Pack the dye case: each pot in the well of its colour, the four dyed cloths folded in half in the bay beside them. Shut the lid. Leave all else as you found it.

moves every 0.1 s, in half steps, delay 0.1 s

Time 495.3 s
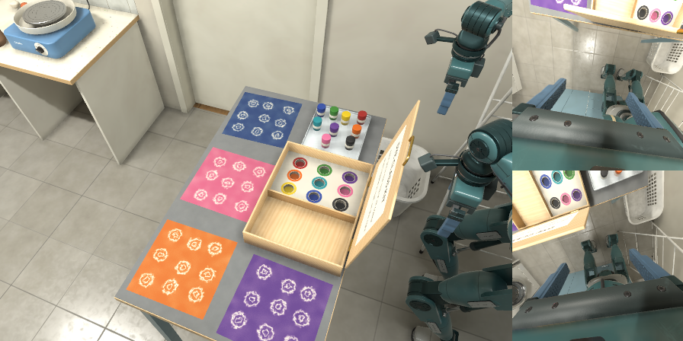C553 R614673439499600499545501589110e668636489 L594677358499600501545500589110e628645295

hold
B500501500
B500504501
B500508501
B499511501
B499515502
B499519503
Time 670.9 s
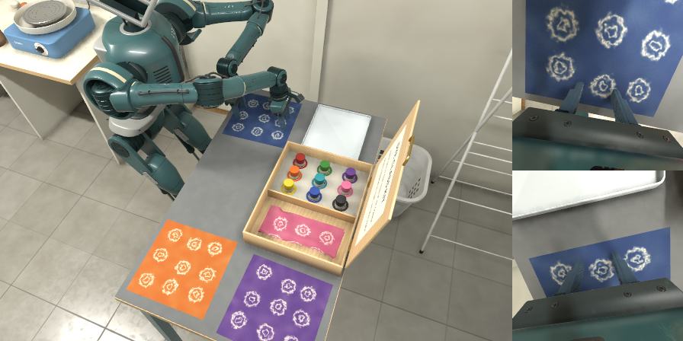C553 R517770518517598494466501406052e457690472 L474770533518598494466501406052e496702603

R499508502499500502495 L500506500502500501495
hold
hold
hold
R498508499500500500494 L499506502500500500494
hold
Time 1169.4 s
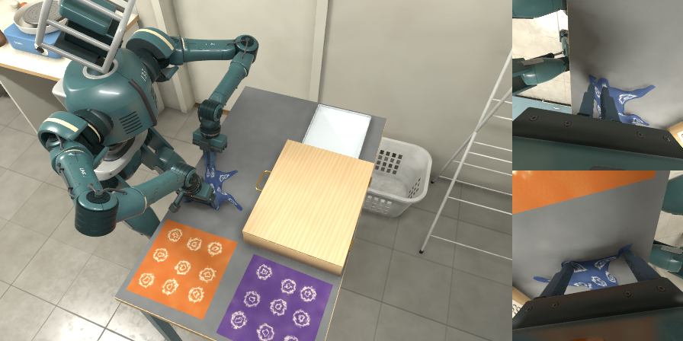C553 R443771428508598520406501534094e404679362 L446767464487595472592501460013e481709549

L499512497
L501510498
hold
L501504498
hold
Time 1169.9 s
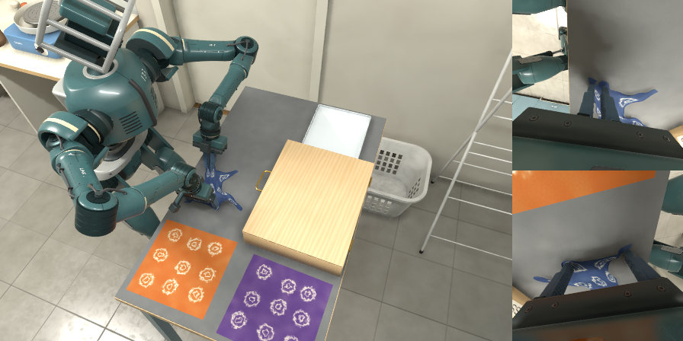C553 R443771428508598520406501534094e404679362 L446769464488595472592501462013e481710549

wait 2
L501504498
L501510498
L501514498
L501518498
L501522498
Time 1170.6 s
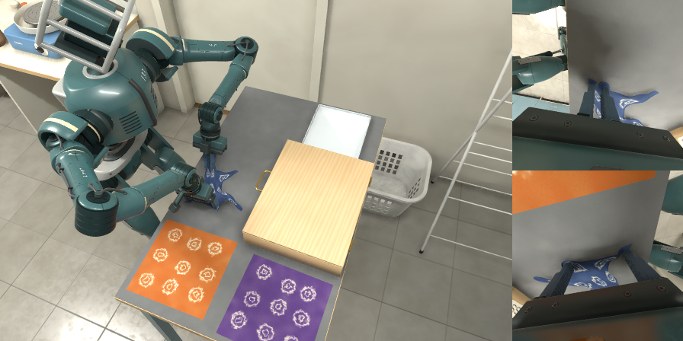C553 R443771428508598520406501534094e404679362 L446770464488595471592500462013e480711549

L501528498
L501530498
hold
L501532498
hold
hold
L501530498
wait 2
R486534485494498505500
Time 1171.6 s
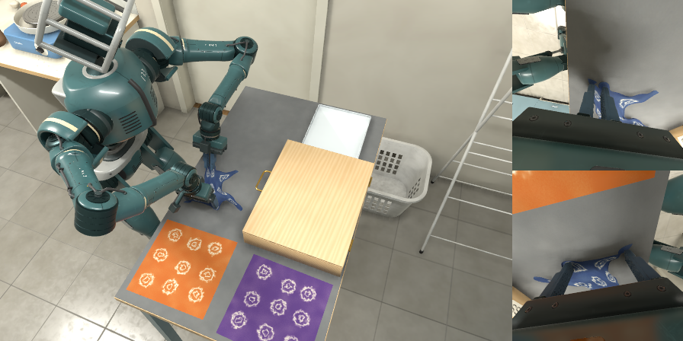C553 R443771428508598520406501534094e404679362 L446770464488595471592500461013e480711550

R486534485491498508500 L501530498504498501500
L503532499504498501505
R486534485493500508500 L505532497
L507532498504500501512
R486534485496500507497 L509532499
R488536486 L515532498503498499512
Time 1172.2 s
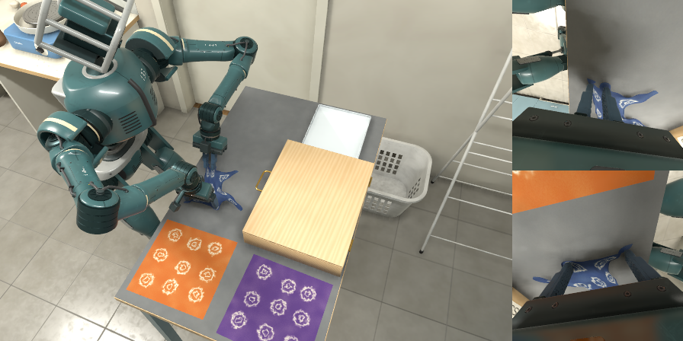C553 R443771428507598517406501533095e406679363 L446770464488595471592500461021e480711549

R488536486496500507490 L519532500
L521532500504496501513
R489536488498500506507 L523532501
R489534488 L522532503506498500513
L524534503
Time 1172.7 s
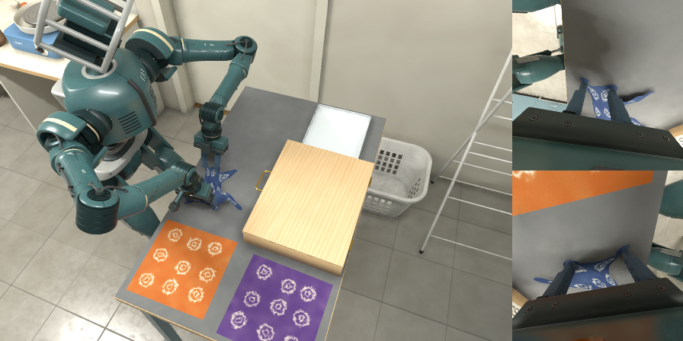C553 R443771428507598517406501533088e405679363 L447770464488595470592500462039e480711550

L522534505508498500512
R493534489 L524534505
L521534507508498500512
L524534505
L520534508508498500512
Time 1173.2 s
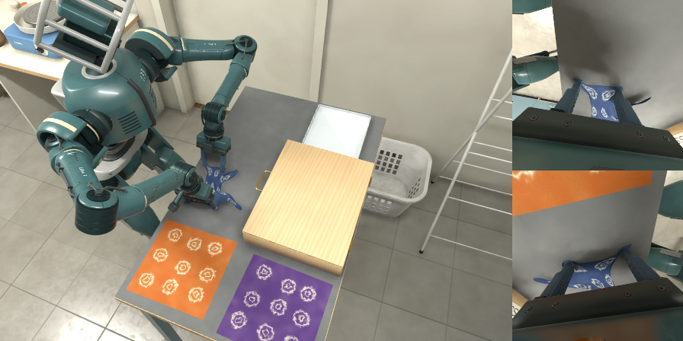C553 R442771428507598517406501533092e405679363 L450770463489595471593499463065e480711551

R493534489498502506500 L523534507508498500500
L520534508508500500512
L525536508508498500500
L518536510508498500508
L520534508
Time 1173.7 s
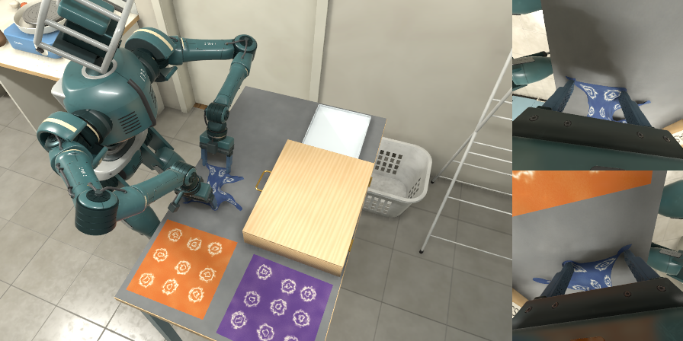C553 R442771428507598517406501533092e405679363 L453770463489595471592499462082e480710551

L515536511510500501505
L515536511
L516536509508498500505
hold
L516536509
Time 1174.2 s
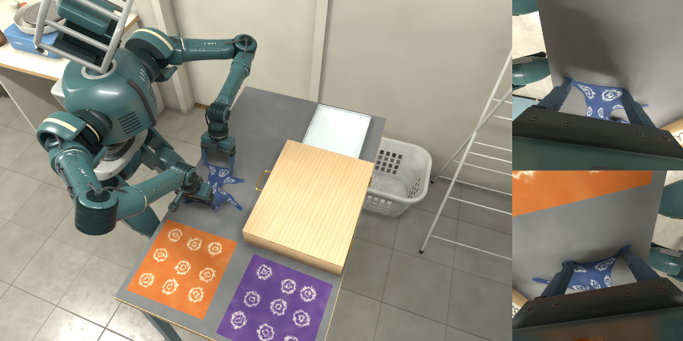C553 R442771428507598518406501533092e405679363 L454770463490595471593499462092e480710551

hold
hold
hold
R493536489
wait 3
R493536489498502506500 L515538511511498499500
R491536489500502506500 L515538511511498497500
R492536487 L517540514511498497500
R490538484 L518540516
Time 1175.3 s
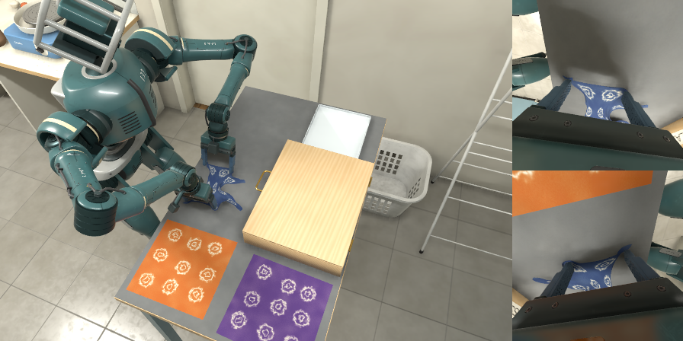C553 R442771428507598519406501533092e405679363 L454770463490596473593499463092e480710551

R489538482 L519540520511500497500
R488538479498500508500 L518540522
R486538477496500507503 L518540524511500497500
R484540476493502508500 L517540526514500496500
R484540476 L517542526514502496503
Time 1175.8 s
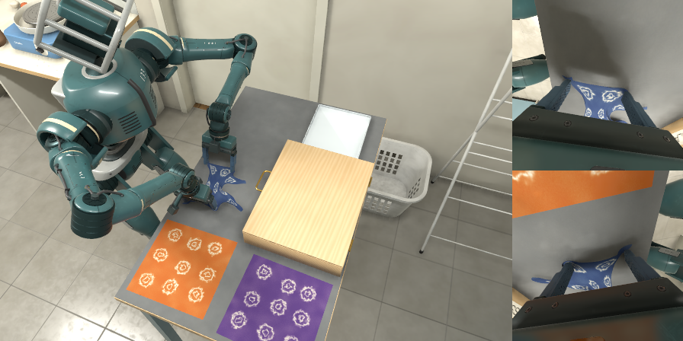C553 R442771427508598520405501533094e403679361 L455770465490596473592499462093e480710551

R483540474 L515542526514502496500
R483538474493500510503 L516542528516500495500
R483540474491500510500 L514542528
L513542527514500496500
R484540476
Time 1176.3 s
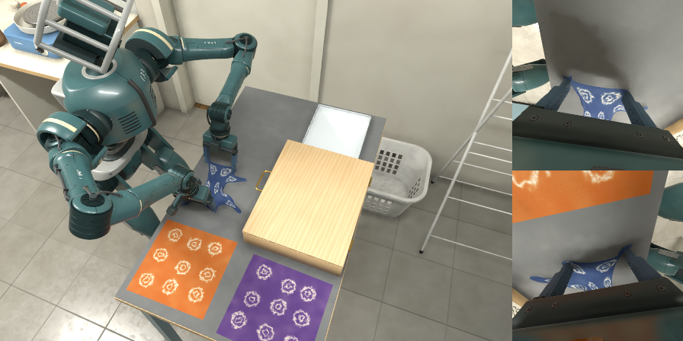C553 R441771426507598519405501532096e402679361 L456770466491597477592499461095e480709551

L511542524
R486538477
hold
R486540479
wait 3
R486540477490502512500
R485542474488502513500
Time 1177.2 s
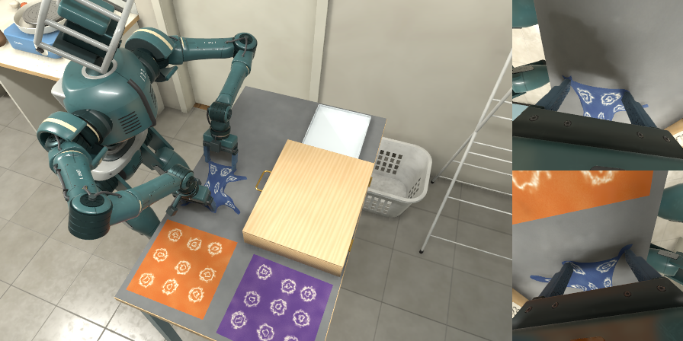C553 R441771425507598519405501532096e402679361 L456770467492597477592499460095e480709551

R484542472490502512500
R482542469493502510503
R482540469493502510500
R480542469490502512500
R480542469
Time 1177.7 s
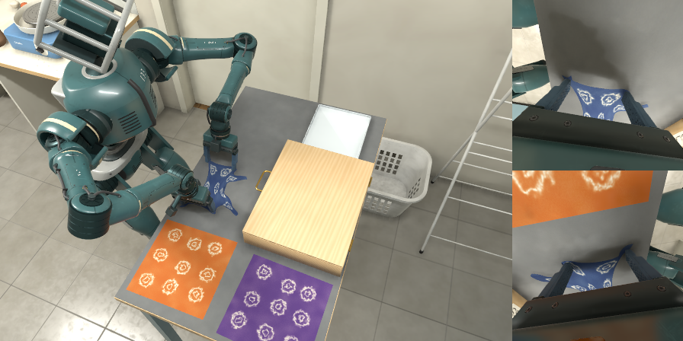C553 R440771424506598517405501531097e402679361 L456770467492597477592499460095e480709551

R482542469490502512503
R482542469
R482542469
hold
R483542474
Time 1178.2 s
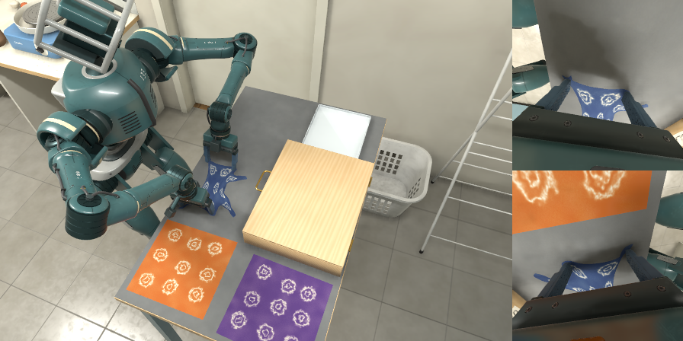C553 R440771422506599516405501531099e401678360 L456770467492597477592499460095e480709551

hold
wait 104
R486542479 L509540518
R488542484e515528505 L508540513
R490542491e516534503 L504540508
R494542498e520534504 L502540501
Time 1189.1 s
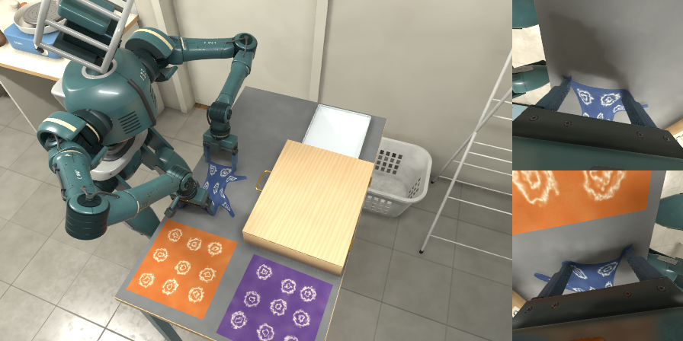C553 R439771422506599515405501531099e401679360 L456770467492597478592499460095e481709551

R496542501e524528510 L501540496
R498540506e522524509 L498540493
R498536506 L498536493
R498532506 L498532493
R497522503 L498522493
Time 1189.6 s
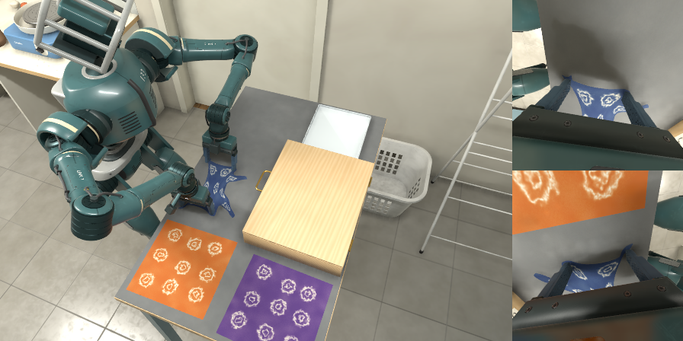C553 R440771422504599510405501532099e403681361 L456770466494598482592499461095e481708548

R497510503505498506500 L500510494
R497498503 L499498496
R499486504 L499486496
R499476502 L501478498
R500476500502500501460 L500478500500500500460
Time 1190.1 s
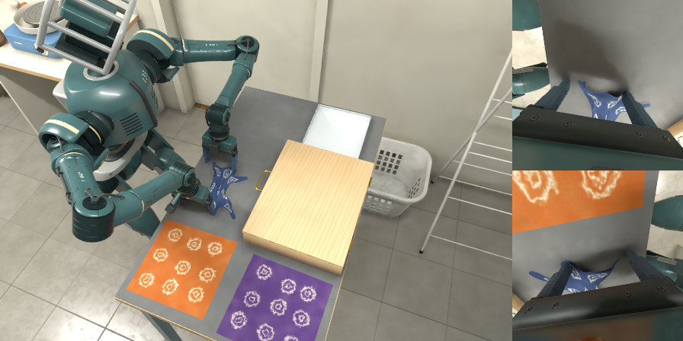C553 R439769423502599512405498532100e402680361 L456768466493598482592499461096e482708547

R504488499502498501460 L503488499500502500460
R509498499502496501460 L506498495500504500460
R513502498504494501467 L511502491497508501461
R520502496504492499500 L516502488497512501500
R529502494507492498500 L523502486497516501500
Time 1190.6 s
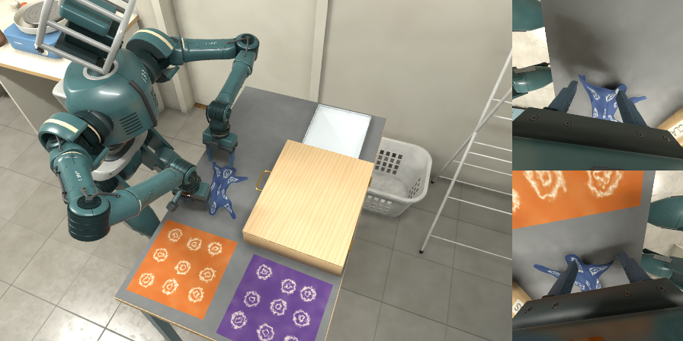C553 R441766423501599514404497529071e401679360 L457765465492598482591499458067e482706547

R536502492509490499500 L526502485497520503500
R536502492509488499500 L526502483497520503500
R535500494509486499500 L526502483497520503500
R537500495509486499500 L526500483497520503500
R536500492507488498500 L526500483497520501500
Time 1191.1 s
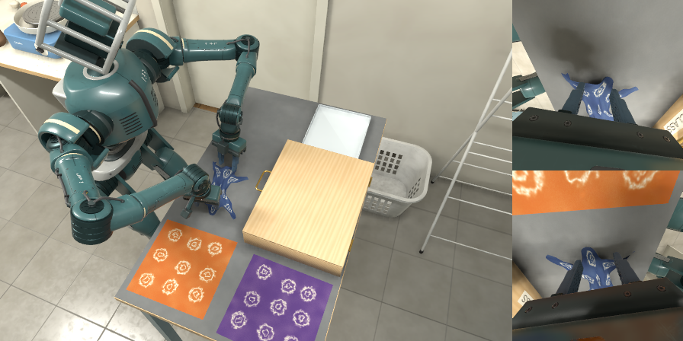C553 R450765421501598521402497519056e401682360 L464765460487597482582500443046e482706545

R535500494507488498500e513508506 L526502485497520501500
R531502495507490498500e511506505 L524502484497518501500
R528502496507494498500 L521504488497512501500
R523504494504496499500 L516506490499506502500
R516508497 L511508493500502500500
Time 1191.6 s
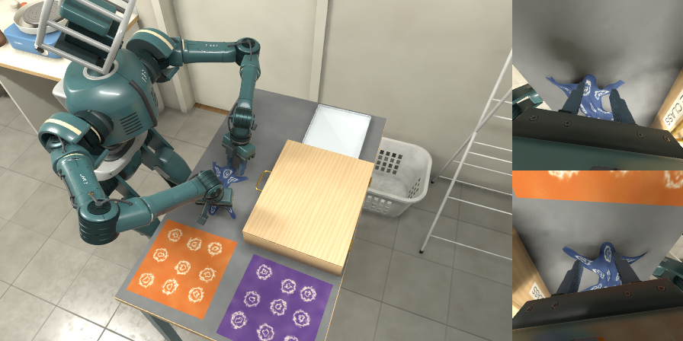C553 R459765420500596528400497509056e404685361 L470765456482597482571501430046e483707542

R509512499 L506510495
R504510499 L503510499
L500508500
R500504500 L500504500
hold
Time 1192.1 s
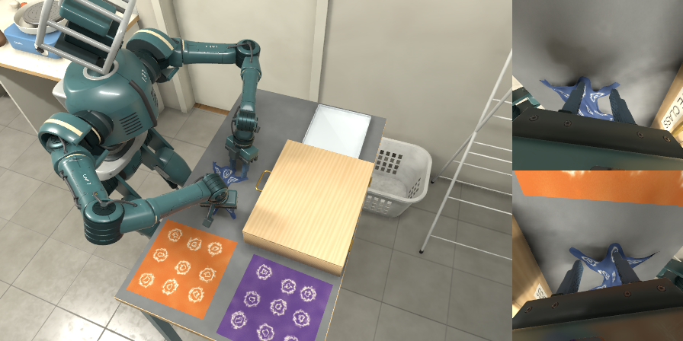C553 R461767419499596528400497508056e406687362 L472766455481597482570501429046e483708541

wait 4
L499500502
hold
hold
hold
R501500498501500498505 L501502498499498502500
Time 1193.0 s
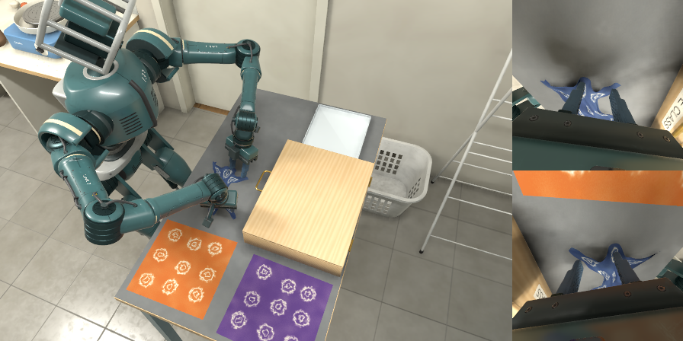C553 R461767419499596528400497508056e406687362 L472766456481597482570501429046e483708541

R503500497501502496500 L501502498497496501500
R506502495503506497500 L501504496497494501500
R504504495505506497500 L501506496497492503500
R503508497505506497500 L501508498494492505500
R500510500504506495500 L500508500495492503500
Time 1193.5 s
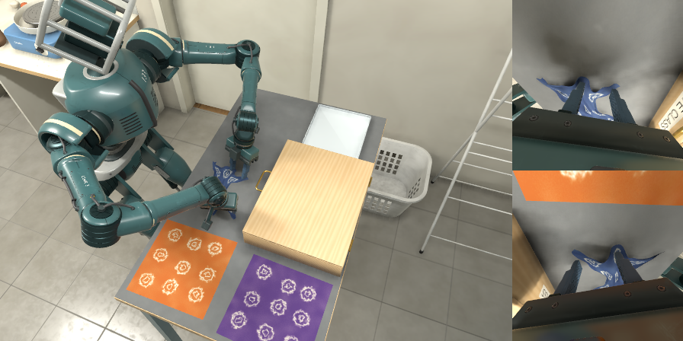C553 R462767418503595531401499511061e404688361 L472767455480596479574501433046e482709541

R500510500 L500508500
R501508498 L500508500
R501506498
R500504500
L500502500
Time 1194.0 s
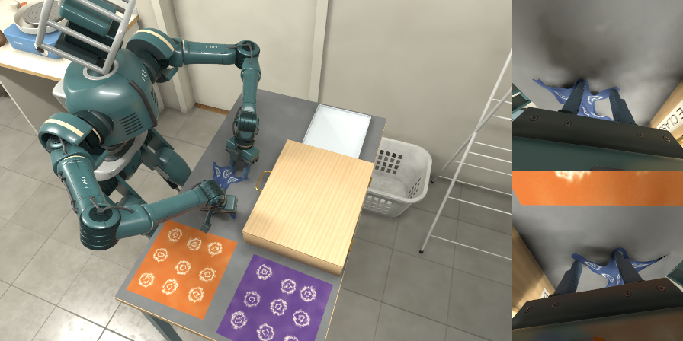C553 R462769418505595532401501513061e403689360 L472769455480595477576500435046e482710543

hold
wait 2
R500506500 L500506500
R500512500 L500512500
R500514500 L500518500
R500520500 L500524500
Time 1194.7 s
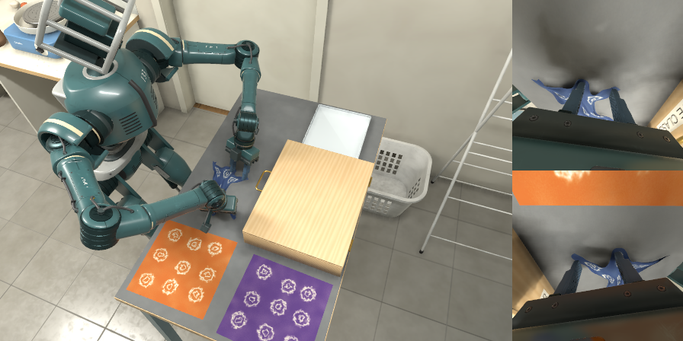C553 R462770418506595532401501513061e403689360 L472769455481595476576499435046e482710543

R500526500 L499530502501500503500
R500532500 L499534502
R500536500 L499536502
L498538499
R500538500
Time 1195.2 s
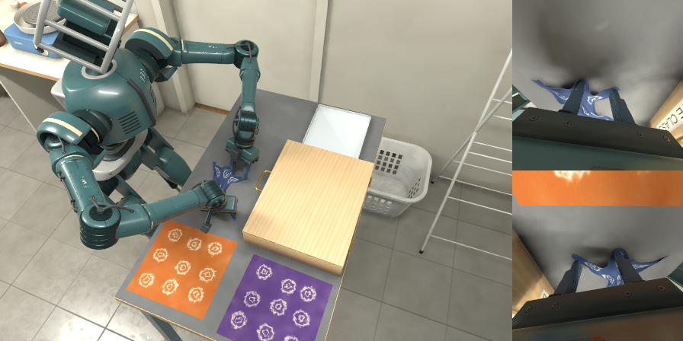C553 R462770418505595532401501513061e404690360 L472769455481595476576499435046e482711543

L499540502
hold
L499538502
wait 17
R500538500502502501500 L499540502
R500540500501502503500 L500540500504498501500
R500540500501502503503 L500542500504496501503
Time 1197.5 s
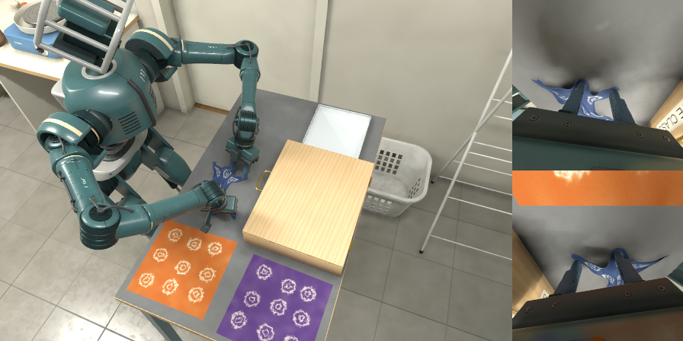C553 R462770418505594532401501514061e404690360 L472769455481595476576499435046e482711543

R501540498501504503500 L502542501504494501500
R501542498501506503504 L504542501501490503506
R499542496499510502500 L506544502501488503500
R499542496499510502505 L505544504503488503507
R497542495501510503500 L507544504504486501500
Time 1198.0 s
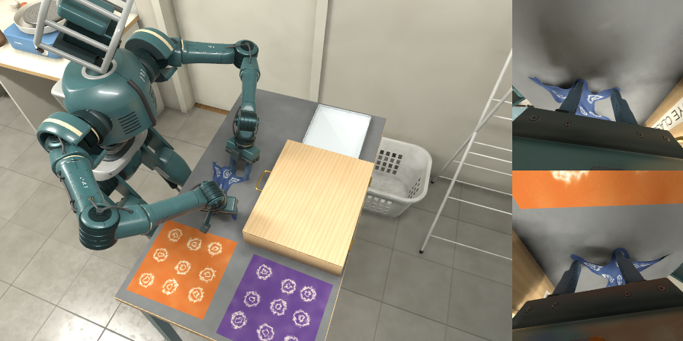C553 R463770418507594532402501518067e403690360 L473769454482595474580499440053e482711544

R495542494499510504504 L506544506504486501508
R496542492497512503500 L508544507506486500500
R496544492494512505506 L505544510509488499507
R494544492494510505500 L508544509509488499500
R492544491492510504506 L505546510509490499508
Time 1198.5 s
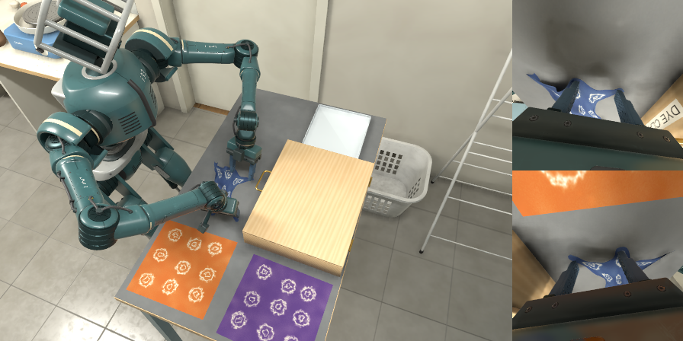C553 R464770417509595531403501525073e403690360 L475769454486595473586499448065e482711544

R492544491492508506500 L507546511509488499500
R490544491492508504506 L505546512509490499507
R490544491494508505500 L508546513509490499500
R488546490494508506506 L506546514509492499508
R488546490492508506500 L508546513509492499500
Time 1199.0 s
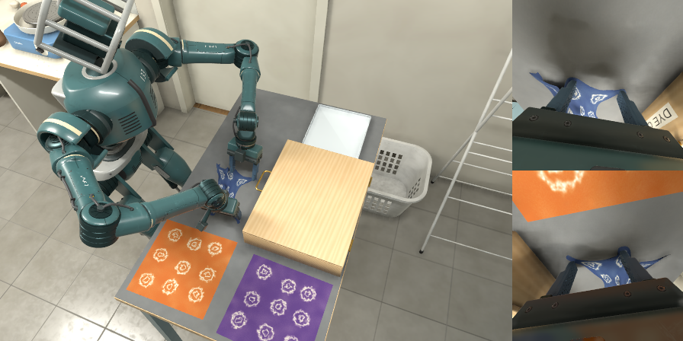C553 R464770416510596527405501531081e404688360 L477769454489596474590499456078e482710543

R491546489492506506505 L506546514511494499507
R491544489492506506500 L506548514511494499500
R489546488494506505505 L506548514509494499506
R488546490494504505500 L506548514509496499500
R488546490 L506548514
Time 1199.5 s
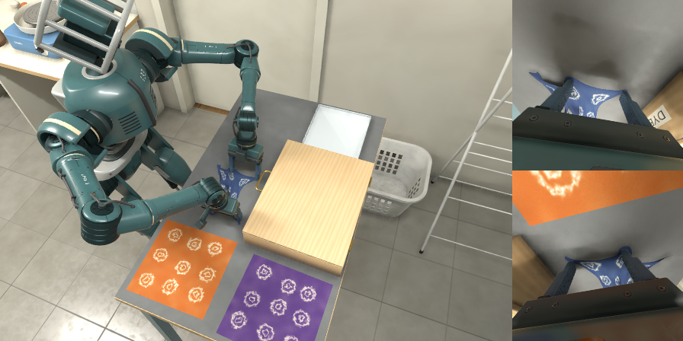C553 R465770416510597524407501536085e405687361 L478769454491597476592499460085e482710543

R488544490494502505500 L506548514509498499500
R488546490
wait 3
L506546514
hold
hold
R488546490496502505500 L506548514
R488546490497500510500 L506548514508498500500
R488548490
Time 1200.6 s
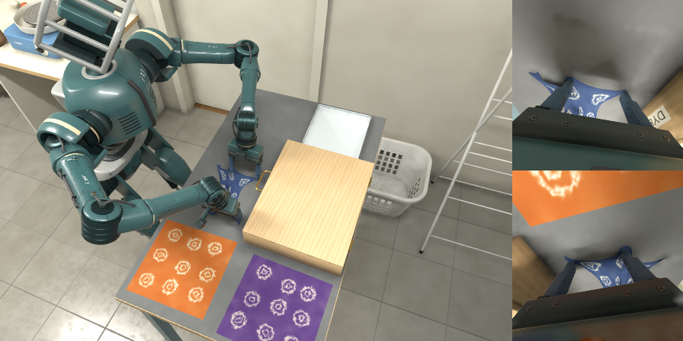C553 R465770416509597523407501536086e405687362 L478769454491597477592499460085e482710542

L506550514
R490548491499502510500 L506550514508498502500
hold
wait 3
R491548489 L506552514510498501500
R489548488495502509500 L505552516513498500500
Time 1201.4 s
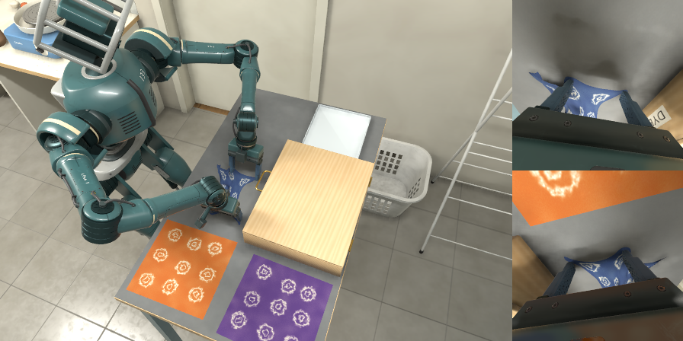C553 R464770416509597522406501535087e406687362 L478769454491597476592499460086e482710542

R490548486 L507552519513496500500
R488548484 L508550521
R488548479497504510500 L509550524510496501500
R486548477495504509500 L511550526513496500500
R485548474 L510552528513496500500
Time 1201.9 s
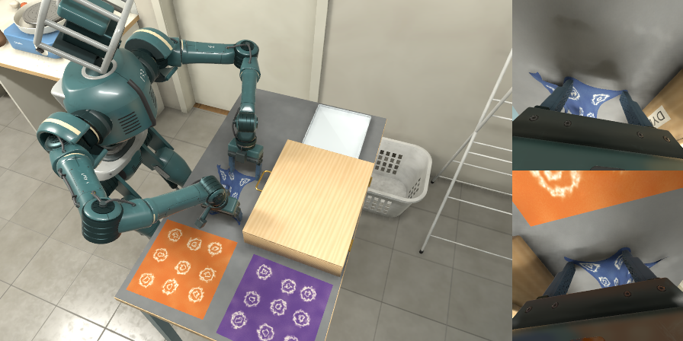C553 R464770416509597522407501536087e406687362 L478769455492597478592499461086e482709542

R486548472493504510500 L511552531513496500500
R484550470 L511552531513496500503
R484550470 L511552531
R484550470493504510503 L511554531
L511554531515498500500
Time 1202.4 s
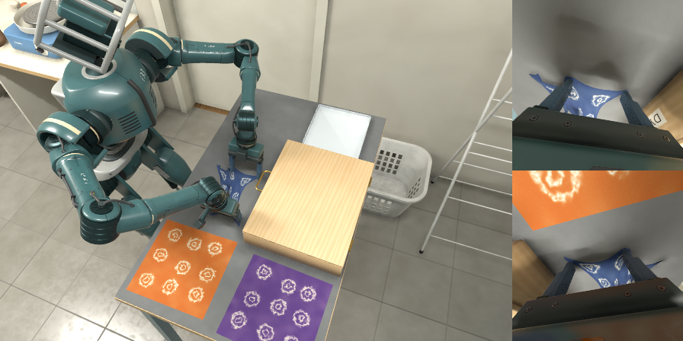C553 R464770414509597521407501537088e405687361 L478769456493597478593499463088e482709542

R486550472
hold
L510552528
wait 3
R485550474490502512500 L510554528
R485552474488502513500 L510556528517498499500
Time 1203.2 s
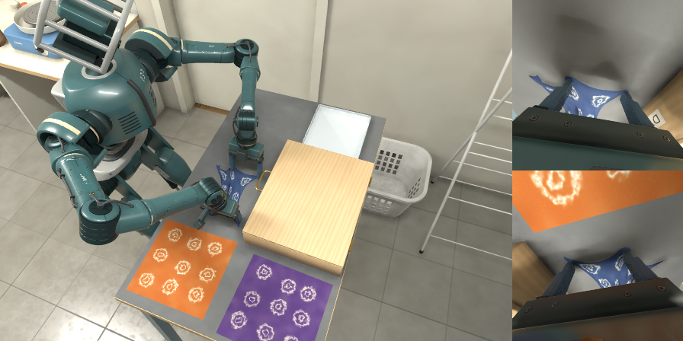C553 R464770414509597521407501538089e405687361 L479769456493597479593499463088e482709543

R485552474488502513504 L510556528518498497504
hold
R486552472493502510507 L510554528515500500507
hold
R485554474493502510508 L509556526513498500508
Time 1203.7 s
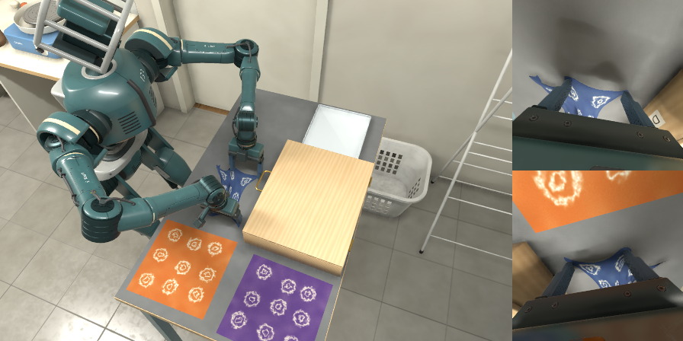C553 R464770414508598518407501538092e406686362 L479769456494598481593499463091e482709542

L511554526
R486552477
L509554526
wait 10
L509556526
hold
L509554526
hold
hold
hold
hold
hold
hold
hold
hold
L507556525
hold
L509554526
hold
hold
hold
hold
hold
hold
hold
hold
L507556525
hold
L507554525
hold
hold
hold
hold
hold
hold
hold
hold
hold
L509556526
hold
R486552477495500509509 L509554526513500500508
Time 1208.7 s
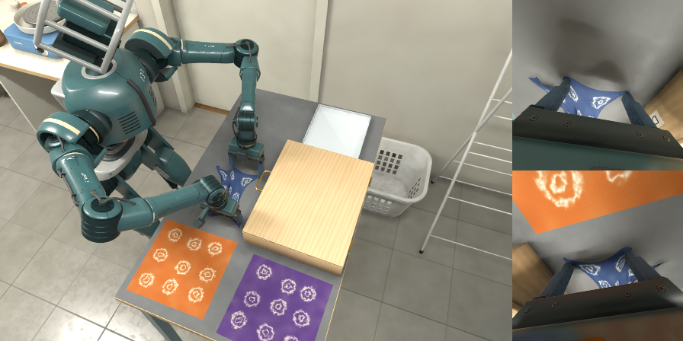C553 R464770413508598518408501538095e406686362 L479769457494598481593499464095e482709542

hold
R486552477495500511508 L507554525512500502509
hold
hold
L507554523
hold
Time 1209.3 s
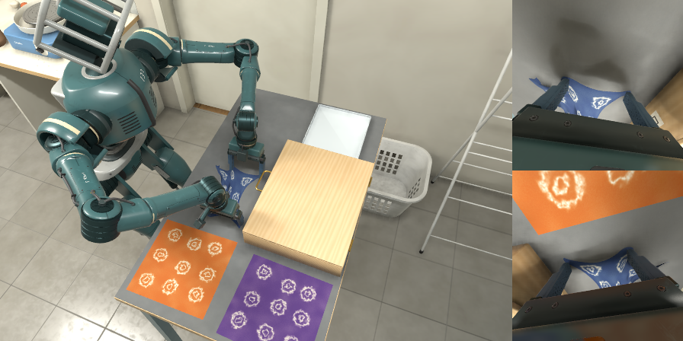C553 R464770413508598518407501538102e406686362 L479769457494598481593499464100e482709542

hold
hold
hold
hold
R486552479495502509500
hold
hold
hold
hold
hold
hold
hold
hold
hold
hold
hold
R485554481
hold
R485552481
hold
hold
hold
hold
hold
hold
hold
hold
hold
hold
R485554481
hold
R485552481
hold
hold
hold
L507552523
hold
L507554523
hold
hold
hold
hold
hold
hold
R485554481
R485552481495500509505
hold
hold
hold
hold
hold
hold
hold
hold
hold
hold
hold
hold
R486554479
R486552479
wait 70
R483554480 L507554525
R481552481 L504554526
R477552480 L499554529
